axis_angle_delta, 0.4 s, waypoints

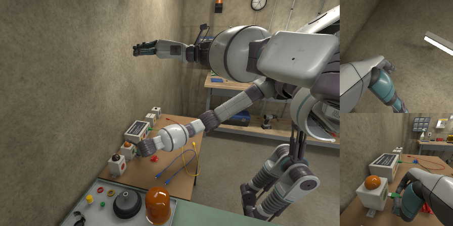R 843 -9 39, 48 -13 -87, -23 -97 2, 2, tips 25 41 133, 27 72 136, 9 56 79. L 706 59 682, 69 -69 -24, -73 -66 -20, 119, tips 21 14 152, 30 -130 154, 6 -130 154. Base. Camera 543 801 803, 10 -87 -49, -99 -11 -1

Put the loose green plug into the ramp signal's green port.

right position: 1.3 -0.2 0.0; rotation: -0.05 -0.09 0.99 0.4; gripper: 0.0; thumb: 0.2 0.8 -0.3; index: 0.2 -0.9 -0.5; middle: 0.0 0.0 0.0
left position: 0.0 0.0 0.0
base: 0.0 0.0 0.0
